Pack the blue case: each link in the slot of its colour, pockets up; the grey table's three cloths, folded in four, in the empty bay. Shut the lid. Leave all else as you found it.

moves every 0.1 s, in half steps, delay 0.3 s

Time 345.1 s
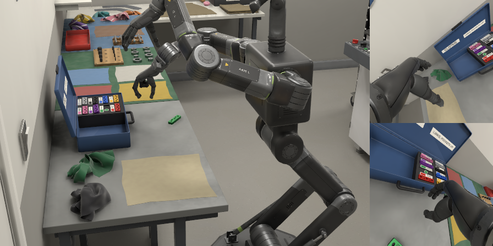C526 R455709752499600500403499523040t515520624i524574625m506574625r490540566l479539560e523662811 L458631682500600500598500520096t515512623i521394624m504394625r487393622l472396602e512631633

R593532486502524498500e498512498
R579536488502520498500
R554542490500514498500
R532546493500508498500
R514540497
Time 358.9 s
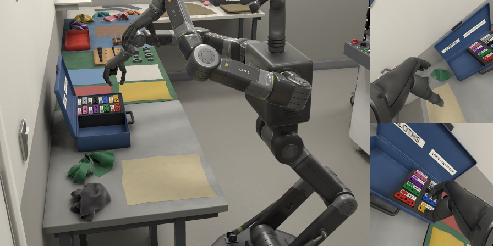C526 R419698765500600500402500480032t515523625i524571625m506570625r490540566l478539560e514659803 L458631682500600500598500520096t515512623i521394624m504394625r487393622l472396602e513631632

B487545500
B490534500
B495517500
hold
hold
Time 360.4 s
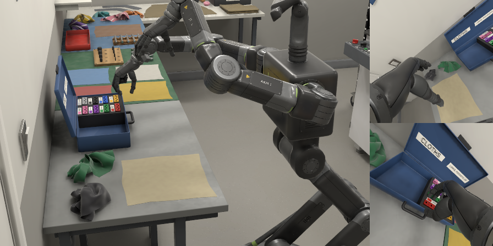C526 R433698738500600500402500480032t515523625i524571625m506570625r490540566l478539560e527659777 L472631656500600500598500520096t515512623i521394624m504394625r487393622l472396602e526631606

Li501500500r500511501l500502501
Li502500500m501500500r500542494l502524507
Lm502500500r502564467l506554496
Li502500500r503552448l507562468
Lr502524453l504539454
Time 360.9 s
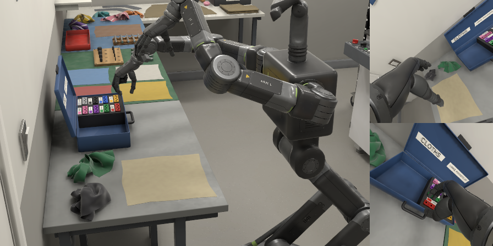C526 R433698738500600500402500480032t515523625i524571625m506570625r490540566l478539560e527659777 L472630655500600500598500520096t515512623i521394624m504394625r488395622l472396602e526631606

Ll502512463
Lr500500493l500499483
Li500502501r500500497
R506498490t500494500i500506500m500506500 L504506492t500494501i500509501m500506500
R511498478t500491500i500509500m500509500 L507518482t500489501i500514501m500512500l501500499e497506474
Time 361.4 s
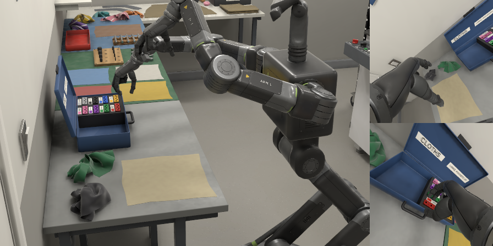C526 R433698738500600500402500480032t515523625i524571625m506570625r490540566l478539560e527659777 L472631656500600500598500520096t515512623i524395624m506394625r490460569l478462566e526631606

R518498461 L509532468t500489501i500512500m500512500e498508450
R523498445 L510542458t500487500i500510499m500512500e501512434
R529500433 L512556447t500487500i500511500m500512500e506514418
R534498423 L515568441t500487500i500510500m500512500e512512408
R538500418500500498500 L517576435t500494500i500506500m500506500e520510403
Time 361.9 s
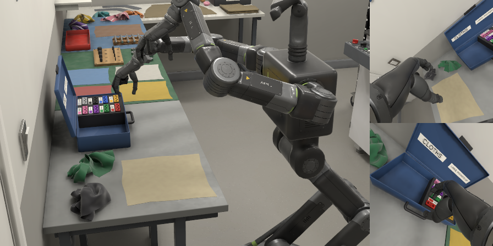C526 R435698735500600500402500480047t515516625i524578625m506578625r490540566l478539560e527659777 L472634653500600500598500520081t515503624i524408626m506404625r490460566l479461560e526632600

R538500412 L517576433t500496500i500503500m500505500e531504401
R538500412 L517576433502500498500t500498500m500502500e536500408
R538502412 L517576433t500488499i499506500m500506499r500499498l500500498e532516421
R538500412 L517576435t500499500i500501500m500501500r500499500l500500499
R538500412 L515576435500500498500t500491499i500505499m500506499r500500499l500500499
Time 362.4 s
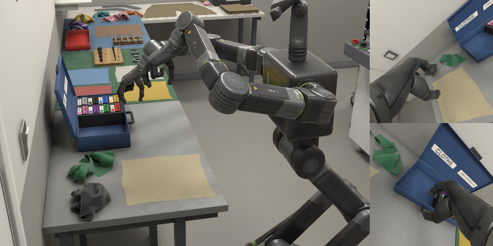C526 R443699716501600500402501480050t515515625i524579625m506579625r490540566l478539560e524659774 L476652638500600500598500520055t515488624i524420625m506418625r490460566l479461560e530635577

R538500412500500498500 L515576433t500504500i500497500m500499500r500500501l500500501
R538502412 L515576433
R540504412e466494454 L517576435r500500501
R542506414 L517576435
R544514420 L517576435
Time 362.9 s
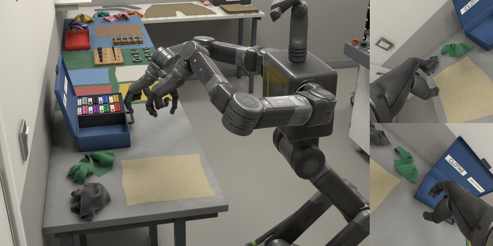C526 R453700694501600500402501480050t515515625i524579625m506579625r490540566l478539560e517660766 L479672622501600500598499520042t515481624i524424625m506424625r490460565l479461559e538644558

R545530426 L515576435
R547540432 L513578441
R549544438 L512582453
R544548448 L509588470
R534554462e487522467 L505590488
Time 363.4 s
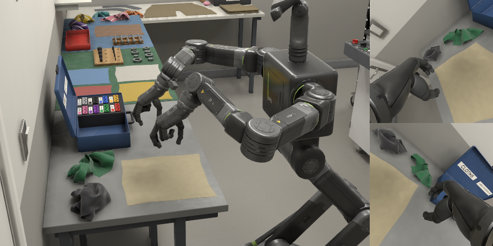C526 R463703673501600500402501480050t515515625i524579625m506579625r490540566l478539560e509660754 L483692605501600500598499520050t515485624i523421625m506421625r490460566l478461560e550657544

R521554477 L502586498
R512554491 L502574502
R506544498 L502556502
R502532500 L502540502500500500500
R502516500 L502522502
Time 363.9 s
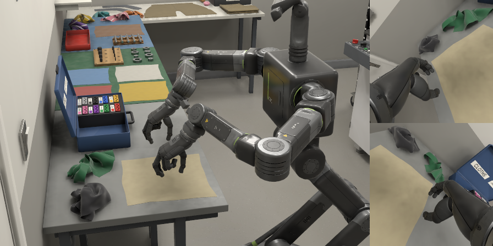C526 R473716661502600500402502480050t515515625i524579625m506579625r490540566l478539560e505666745 L485714598501600500598499520050t515485624i523421625m506421625r490460566l478461560e557668539

R502506502
hold
hold
hold
hold
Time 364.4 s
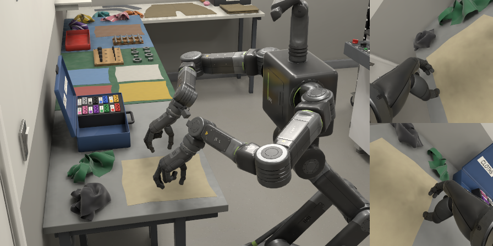C526 R473724660502600500402502480050t515515625i524579625m506579625r490540566l478539560e505671744 L485724598501600500598498520050t515485624i523421625m506421625r490460566l478461560e557673540

hold
R500498502
L502496502
hold
R502498502
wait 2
R502510502 L502508500
R502522502 L500522502
R502532502502500500500 L500532504
R500534502 L498534506
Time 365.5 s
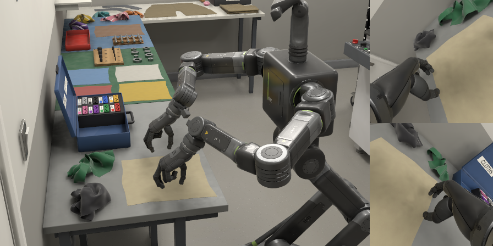C526 R473724661502600500402502480050t515515625i524579625m506579625r490540566l478539560e506671745 L485724598501600500598498520050t515485624i523421625m506421625r490460566l478461560e557673540

R502536502 L498536504
R502532502 L500534504
R502520502 L500520504
L502506502
R502502502
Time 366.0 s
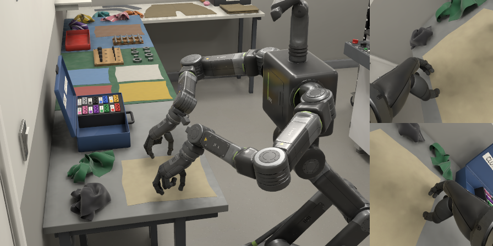C526 R473732661502600501402502480050t515515625i524579625m506579625r490540566l478539560e506675744 L484732599502600500598498520050t515485624i523421625m506421625r490460566l478461560e557677541

hold
hold
Rt500506500i500495500m500496500 Lt500494500i500505500m500504500
hold
Rt500506500i500495500m500496500 Lm500504500
Rt500505500i500495500m500496500 Lt500496500i500505500m500504500
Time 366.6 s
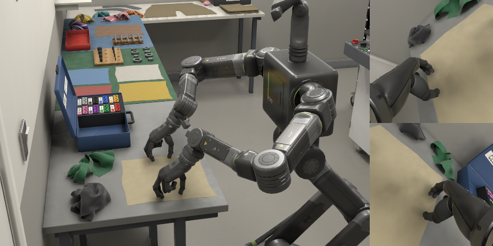C526 R473734661501600501402501480050t515515625i524579625m506579625r490540566l478539560e507676744 L484735599501600501598498520050t515485624i523421625m506421625r490460566l478461560e557678541

Rt500504500i500495500m500496500 Li500505500m500504500
Rt500504500i500495500m500496500 Lt500497500i500505500m501504500
Rt500504500i500495500m500496500 Lt500497500i500505500m501504500
Rt500505500i500495500m500496501 Lt500497500i500505500m500504500
Rt500505500i500495500m500496501 Lt500497500i500505500m500504500
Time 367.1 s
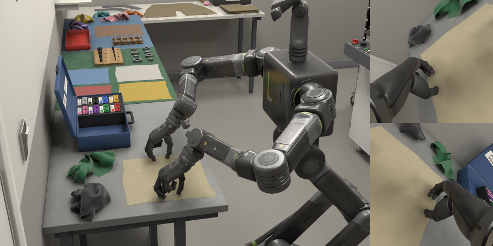C526 R473734661501600501402501480035t515522625i524573625m506573625r490540566l478539560e507676744 L484735599501600500598498520036t515478624i523428625m506427625r490460566l478461560e557678541

Rt500505500i500495500m500496500 Lt500497500i500505500m500504500
Rt500505500i500495500m500495500 Lt500497500i500505500m500504500
Rt500505500i500495500m500495500 Lt500497500i500505500m500504500
Rt500505500i500495500m500495500 Lt500496500i500505500m500504500
Rt500505500i500495500m500495500 Li500505500m500504500
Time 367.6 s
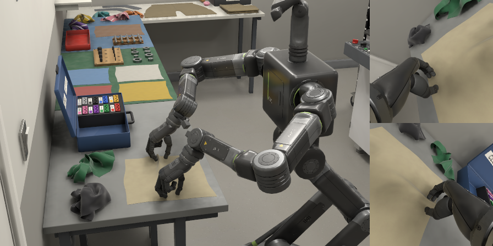C526 R473734661501600501402501480022t515529625i524566625m506566625r490540566l478539560e507676744 L484734599501600500598498520025t515474624i523436625m506433625r490460566l478461560e557678541

Rt500506500i500495500m500495500 Lt499496500i500505500m500504500
Rt500506500i500495500m500495500 Lt499496500i500506500m500504500
Rt500506499i500495500m500495500 Lt500496500i500506499m500504500
Rt500506500i500495500m500495500 Lt500496500i500506499m500504500
Rt500508500i500494500m500494500 Lt500496500i500505499m500504500
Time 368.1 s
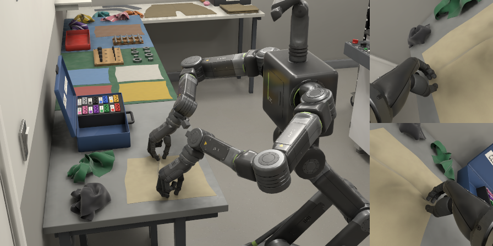C526 R473734661501600501402502480008t515536625i524558625m506559625r490540566l478539560e507676744 L484734599501600500598498520013t515470624i523443626m506439625r490460566l478461560e557678541

Rt500508499i499493499m500494499 Lt500496500i500504500m500504500
Rt500503498i499493498m500493499 Lt500496500m500504500
Rt501504498i499496499m500495499 Lt500496500i500502499m500504500
Rt502522493i497491497m499493496r500501499l501500499 Lt500495500i500502499m500505500
Rt504537486i495486494m499489492r500500497l501500497 Lt500495500m500505500
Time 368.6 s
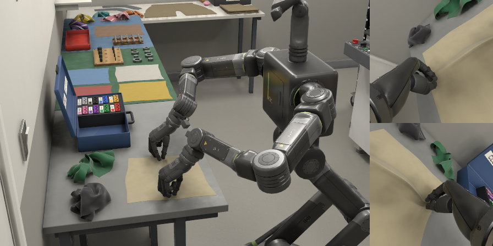C526 R473734661501600501402501480000t514539626i525553626m506553626r490540566l478539560e506676744 L484734599501600500598498520000t515464624i524451625m506445625r490460566l478461560e557678541

R504502502t506546479i494481491m498484489 Lt500494500m500504500
Rr500500497 Lt500493500
Rr500500497l501500497 Lt500493499
Lt501490496i498503499m499506497
Rr500500497 Lt502475490i496510496m498512493r500500497l501500498
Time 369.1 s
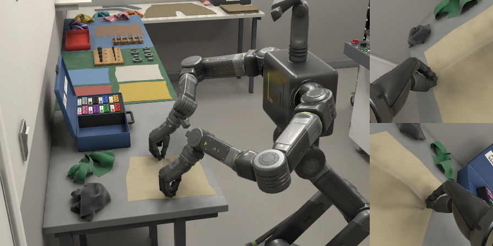C526 R473734661501600501402502480000t514542626i523552626m509553626r490540564l479539557e506676744 L484734599501600500598499520000t515460625i524452625m507451626r490460566l478461560e557678541

Rr500501497l500500498 Lt504463482i494516492m497518489
Rl500500498 Lt505462480i494518491m497519488r500500497l501500497
Rr500501498l500501498 Lm497518489r500500497l501500497
Rr500501498l500501498 Lt504465481i494517492r500500497
Lr500500497l500500498
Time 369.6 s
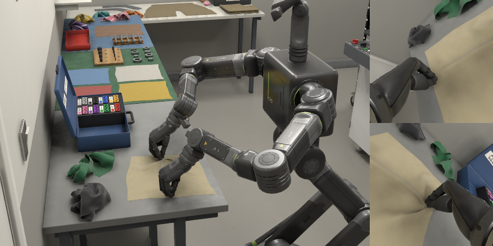C526 R473734661501600501402502480000t513543625i524551626m507553626r490540560l479539554e506676744 L484734599501600501598498520000t515456625i524452625m507452626r490460564l479461558e557678541

Rl500501499 Lt500502500i500498500m500497500r500499498l500499499
Rr499501499 Lt500502500r500499501l500499501
Rl500501499 Lr500500504l500500503
Rr499501499 Lt504463481i493519491m497520489r500499500l500499500
Rr500501499 Lr500500497l500500498
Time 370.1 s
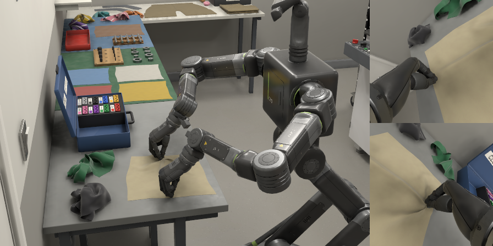C526 R473734661501600501402502480000t513543625i524551626m507553626r490541557l479540552e506676744 L484734599501600501598498520000t515455625i524451625m506452626r490460560l479461555e557678541

Lr500500497
Rr500501500 Li493517492r500500497l500499498
Li492516492m497516489r500499497l500499498
Lt499504500i498498500m500496500r499499499l500499499
Lt499505500i500497501m499495501r500500503l501501502
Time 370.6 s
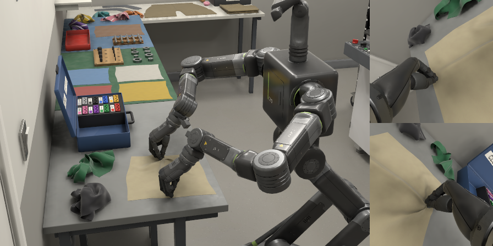C526 R473734661501600501402502480000t513543625i524551626m507553626r490542556l478541551e506676744 L484734599501600501598498520000t516453624i526453625m506453625r490459560l478460554e557678541

Lt500505500i500497501r500501505l501502504
Lt501484493i497510496m498510496r500500502l501501502
Lt503470486i495518492m498516492r500499499l500500499
Lt504465483i494520491m499518490r500500497
Lt505469484i495519491m500514491r500500497l500499498
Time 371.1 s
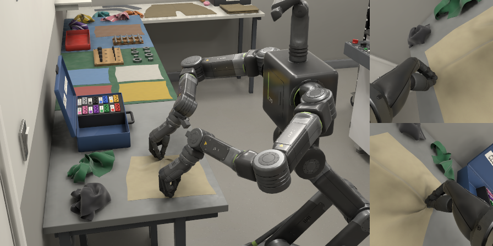C526 R473734661501600501402502480000t513543625i524551626m507553626r490543556l478541551e506676744 L484734599501600501598498520000t516456624i525448626m506450625r490459561l479460555e557678541

Lt504468483i497523489m498515490r500499497l500499498
Ll500499498
Li493521490l500499498
Lr499499498
Li493519491
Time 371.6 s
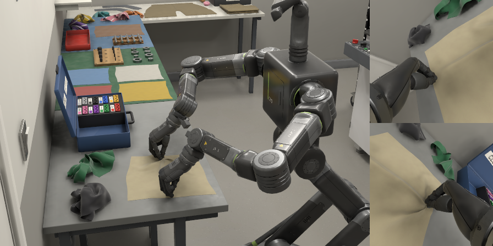C526 R473734661501600501402502480000t513543625i524551626m507553626r490543556l478541551e506676744 L484734599501600501598498520000t516451623i524449626m506454625r490458558l478459553e557678541

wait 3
Lt498507501i499499500m500496500r500501503l501501502
Li500499500r500502506l501502505
Lt500490495i497510496m499507496r500501505l501501504
Lt502476489i494518493m498513493r500500501l500500501
Lt503469484i492521491m498517491r500499498l500499498
